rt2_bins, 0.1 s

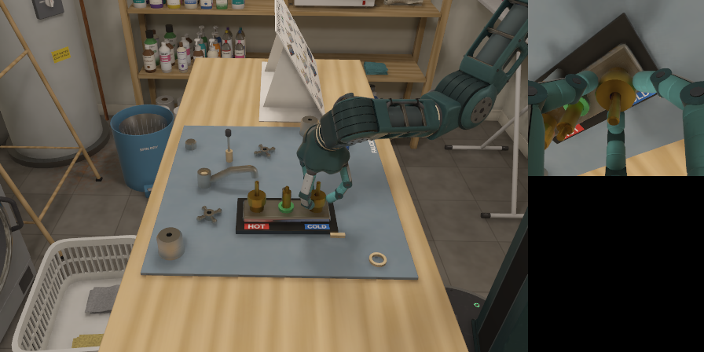R 464 244 71, 5 -7 -100, -63 77 -9, 37, tips 0 -28 152, 23 13 152, -23 13 152. Base. Camera 389 1001 680, 19 -78 -60, -97 -25 1

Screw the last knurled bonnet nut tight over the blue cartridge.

0 128 127 128 128 129 170 189 128 128 128 128 128 128 128 128 128 128 128 128
